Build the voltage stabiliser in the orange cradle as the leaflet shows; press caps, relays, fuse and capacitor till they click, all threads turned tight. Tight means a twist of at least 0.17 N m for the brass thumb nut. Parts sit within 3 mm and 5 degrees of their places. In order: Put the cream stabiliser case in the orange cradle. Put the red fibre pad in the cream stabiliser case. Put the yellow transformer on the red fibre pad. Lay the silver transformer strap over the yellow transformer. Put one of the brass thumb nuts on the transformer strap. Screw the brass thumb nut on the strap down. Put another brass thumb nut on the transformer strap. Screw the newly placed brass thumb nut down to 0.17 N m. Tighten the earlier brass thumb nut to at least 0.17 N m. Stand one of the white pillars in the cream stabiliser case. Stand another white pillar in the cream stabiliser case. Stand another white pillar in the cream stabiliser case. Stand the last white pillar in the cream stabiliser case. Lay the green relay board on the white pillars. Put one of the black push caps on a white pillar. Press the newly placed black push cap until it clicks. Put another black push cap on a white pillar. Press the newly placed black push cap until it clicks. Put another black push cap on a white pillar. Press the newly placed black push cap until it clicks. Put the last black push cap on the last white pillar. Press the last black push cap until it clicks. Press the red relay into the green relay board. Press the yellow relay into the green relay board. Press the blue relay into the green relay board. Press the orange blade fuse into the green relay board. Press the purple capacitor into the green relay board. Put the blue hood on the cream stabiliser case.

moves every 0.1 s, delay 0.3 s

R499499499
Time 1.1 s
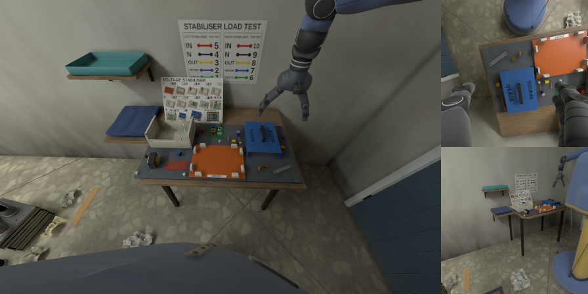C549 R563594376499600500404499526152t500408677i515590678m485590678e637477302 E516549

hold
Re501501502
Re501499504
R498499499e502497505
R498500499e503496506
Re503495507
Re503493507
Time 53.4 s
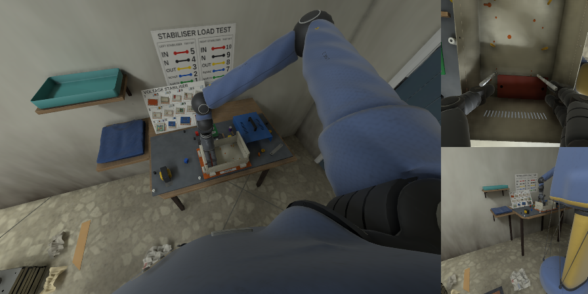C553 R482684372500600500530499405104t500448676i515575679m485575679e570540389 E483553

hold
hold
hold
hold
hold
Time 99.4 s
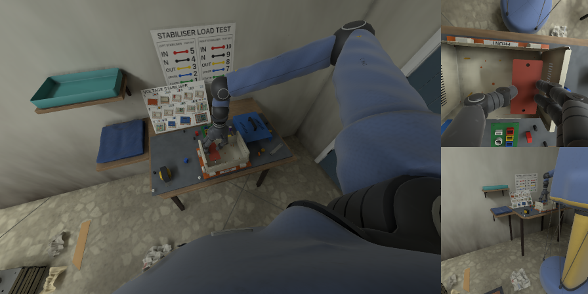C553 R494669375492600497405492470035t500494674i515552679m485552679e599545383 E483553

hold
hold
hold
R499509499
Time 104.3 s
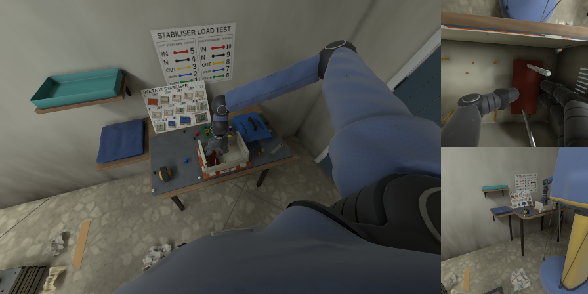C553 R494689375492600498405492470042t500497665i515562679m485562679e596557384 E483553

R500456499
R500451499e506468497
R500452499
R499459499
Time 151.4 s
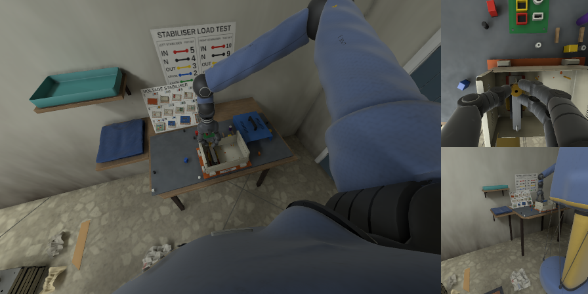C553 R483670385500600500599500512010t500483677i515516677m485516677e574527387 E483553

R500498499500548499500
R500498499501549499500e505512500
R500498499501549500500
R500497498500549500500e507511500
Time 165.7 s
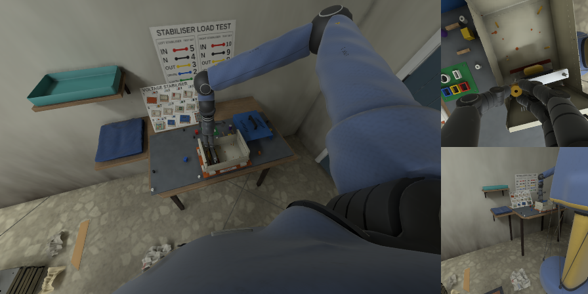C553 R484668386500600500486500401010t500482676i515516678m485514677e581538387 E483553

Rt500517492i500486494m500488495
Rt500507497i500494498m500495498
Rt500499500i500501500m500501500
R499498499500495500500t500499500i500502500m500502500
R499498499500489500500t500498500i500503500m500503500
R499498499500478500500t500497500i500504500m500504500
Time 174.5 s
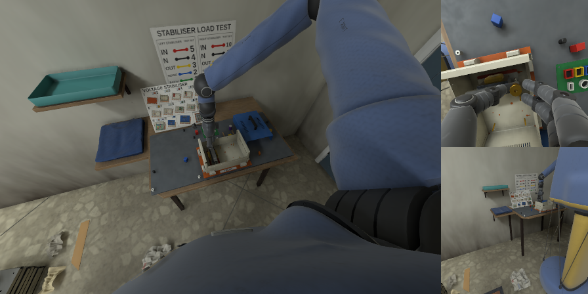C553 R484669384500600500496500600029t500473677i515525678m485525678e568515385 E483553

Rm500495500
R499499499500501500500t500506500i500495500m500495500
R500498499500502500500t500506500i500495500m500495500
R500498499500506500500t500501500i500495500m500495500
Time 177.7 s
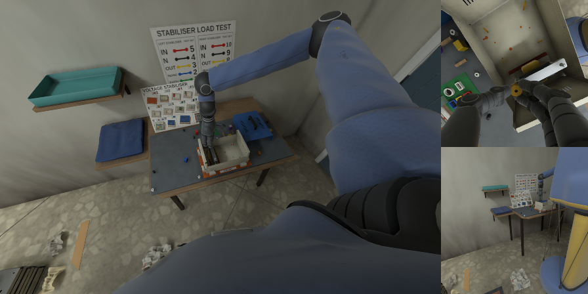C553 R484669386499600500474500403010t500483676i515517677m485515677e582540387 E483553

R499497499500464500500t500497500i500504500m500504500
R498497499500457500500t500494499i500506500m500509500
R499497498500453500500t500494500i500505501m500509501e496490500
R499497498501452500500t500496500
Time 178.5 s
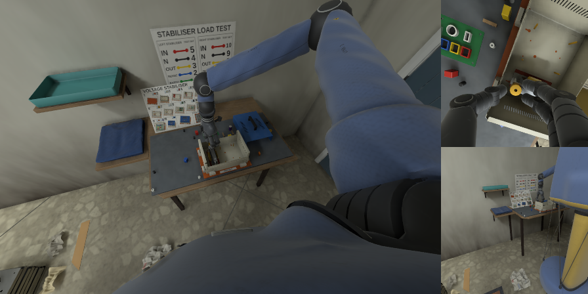C553 R484669385500600500564500424029t500473676i515525678m485526678e579535388 E483553

R500498498500451500500e496489499
R500499497500451500500
R500499497500451500500
R499499498500452500500e494489499
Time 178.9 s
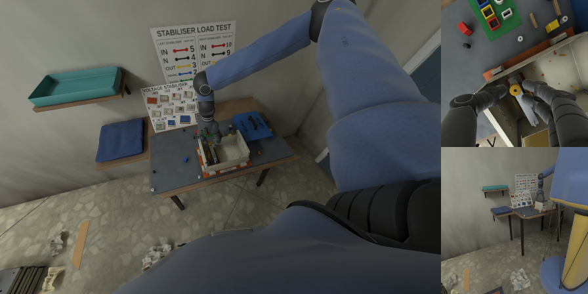C553 R484668385500600500599500485029t500473676i515525678m485525678e577529387 E483553

R500500498500451500500t500499501
R499500498500450500500
R500500498500452500500e493488498
R500500498500451500500
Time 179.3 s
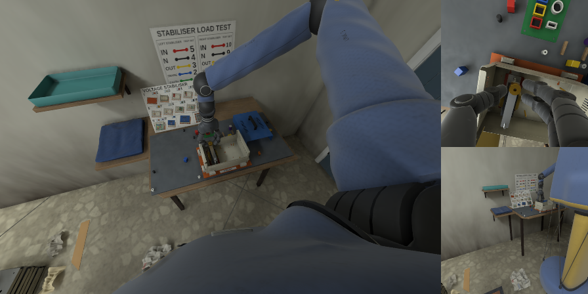C553 R484668385500600500584500555028t500474676i515525678m485525678e574524387 E483553

R501500498500451500500
R501499499500458500500
R500499499500475500500
Re496497500
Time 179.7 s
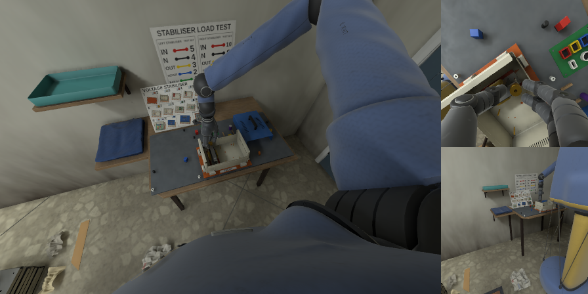C553 R484668384500600500527500596029t500473677i515525678m485525678e570518386 E483553

hold
hold
Rt500506500i500494500m500495500
R500498499
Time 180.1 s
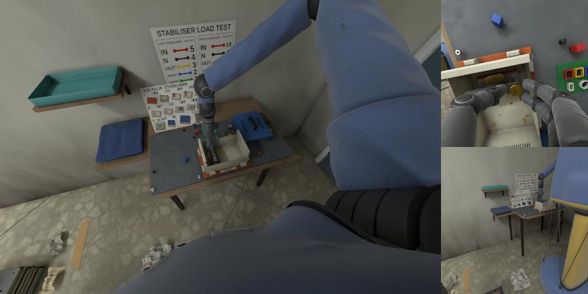C553 R484669384500600500496500600029t500473677i515525678m485525678e568515385 E483553

R500498499500501499500t500506500i500494500m500495500
Rt500506500i500494500m500495500
R499499499500503500500t500501500i500494500m500495500
R499499499500507500500i500499499m500495500
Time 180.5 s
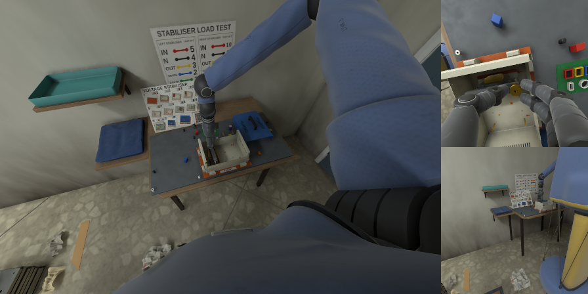C553 R484669384500600500496500600020t500478677i515520678m485521678e568515385 E483553

R499499499500516500500t500500499m500495500
R499499499500531500500t500503499i500497499m500499500
R498499499500543500500t500511496i500490497m500494497
R498499499501548500500t500519493i500485495m500489495e507514502
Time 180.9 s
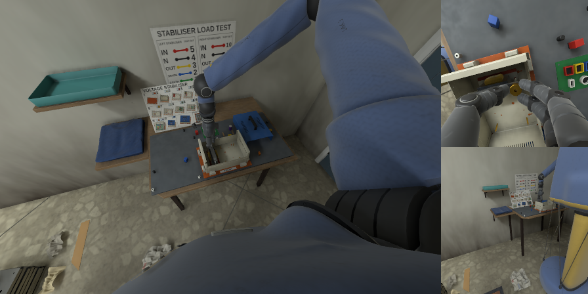C553 R484669384500600500504500600016t500479677i515518679m485516678e568515386 E483553

R498499499501549500500t500522490i500483493m500485493
R498499499500549500500
R498499500500549500500m500485494
R499498500500549499500e506513502
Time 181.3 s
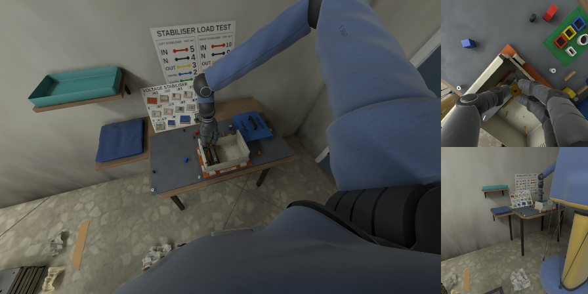C553 R484669384500600500562500579011t500482677i515516678m485515677e571520386 E483553

R499498500500549500500
R499498500500549500500e507514501
R499498500500549500500
R499499500500549500500e506511500
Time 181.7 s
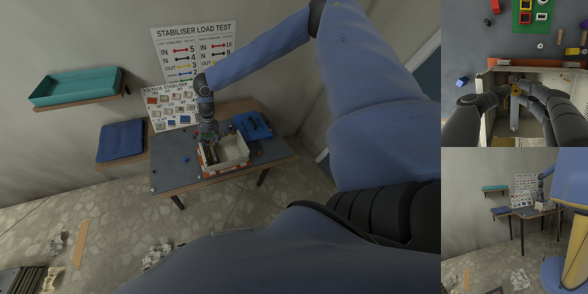C553 R483669385500600499598500518010t500482676i515516678m485514677e574526387 E483553

R499498500501549500500
R500498500501548499500
R500498500500549500500
R500498500500550500500e508513500
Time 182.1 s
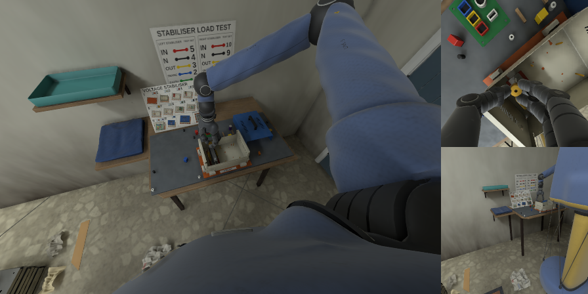C553 R483669385499600499586500448010t500483676i515516678m485514677e577530387 E483553

R500498499500549500500
R500498499500549500500
R500498499500548500500e506511500
R500498499500533499500
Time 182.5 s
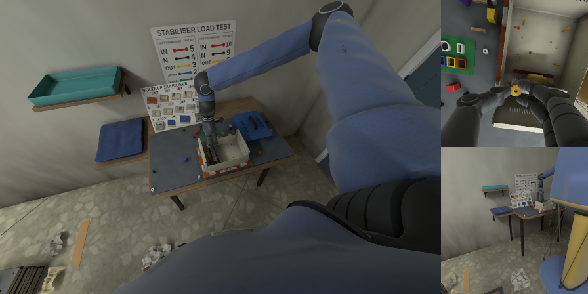C553 R484668386499600500530500405010t500483676i515516678m485515677e580535387 E483553

R499498498500514499500
R499498498t500519492i500484494
Rt500515494i500488496m500489496
Rt500514494i500489496m500490496
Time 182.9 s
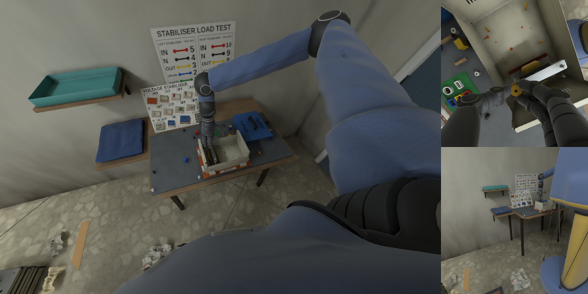C553 R484669386500600500475500403010t500482676i515516678m485514677e581540388 E483553

Rt500506498i500495499m500496499
Rt500499500i500500499m500501500
Rt500498500i500502500m500502500
Rt500498500i500503500m500503500
Rt500497500i500504500m500504500
Rt500494500i500507500m500508500
hold
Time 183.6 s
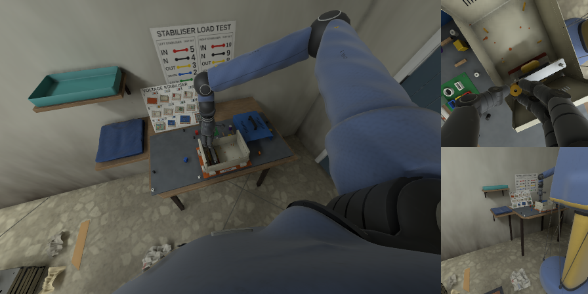C553 R484669386500600500474500403015t500479677i515518678m485516678e581540388 E483553

Rt500497500
Ri500501500
hold
R500497499
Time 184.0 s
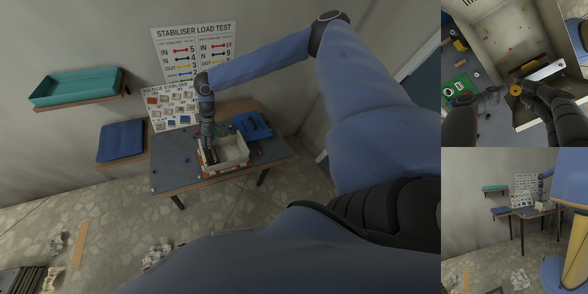C553 R484669386500600500474500403027t500474677i515524678m485523678e581540388 E483553

R500494499
R499488499
R499483499
R500483499
R500486499
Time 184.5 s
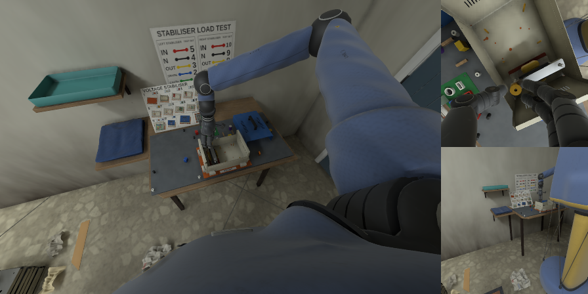C553 R484668386500600500474500403028t500474677i515525678m485524678e582540387 E483553

R499492499
hold
hold
hold
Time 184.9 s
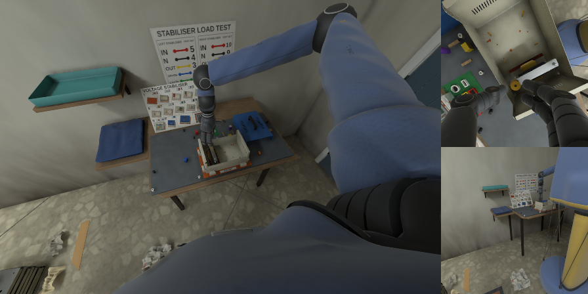C553 R484662386500600500474500403028t500474677i515525678m485524678e583536387 E483553

R501487499t500498500i500502500m500502500e505491499
R504477500500499500500t500497500i500503500m500503500
R510474504501497500500
R519481507500495500500
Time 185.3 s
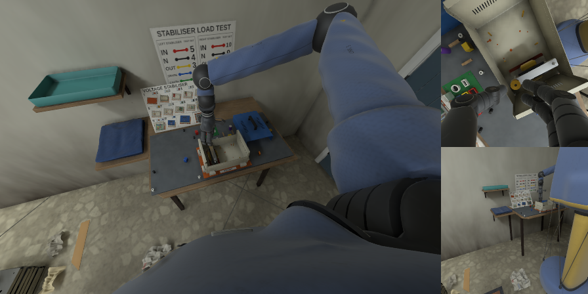C553 R484662386500600500474500403028t500474677i515525678m485525678e583536387 E483553

R530486513500493500500
R540493518500490500500e540496487
R547497521500488500500e545496484
R550498522500487500500e543500483
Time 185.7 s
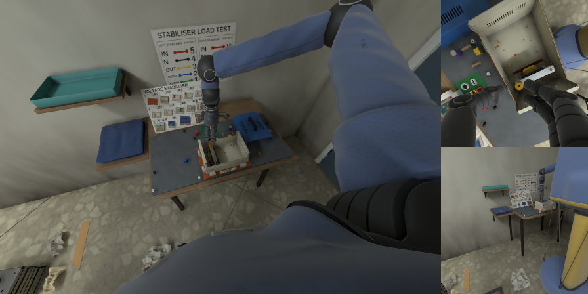C553 R490654389500600500480500402034t500471677i515527678m485527678e589532385 E483553

R552499522500487499500e543501482
R551498522501487500500e541501480
R551499523501487500500e540502479
R551498523500488499500e537502480
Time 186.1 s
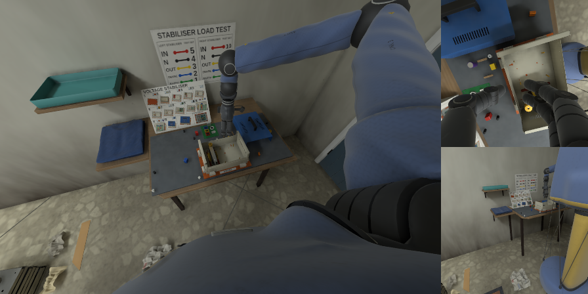C553 R510654398499600500497500400034t500471677i515527678m485527678e606531378 E483553

R552498523500488499500e534502480
R551498522501487500500e532501479
R551499522501487499500
R551498522501487499500
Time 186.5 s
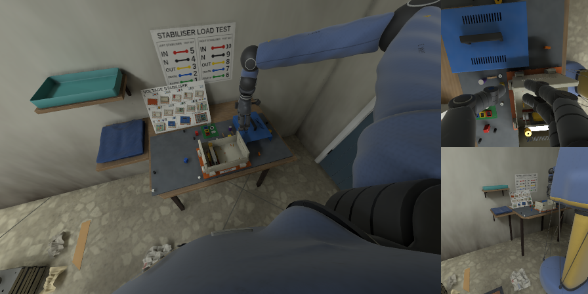C553 R532654408499600499516500401034t500471677i515527678m485527678e623530370 E483553

R551498523501487499500
R551500522500487500500e521505484
R550504522500488500500e518505486
R548510522501488499500e514506489
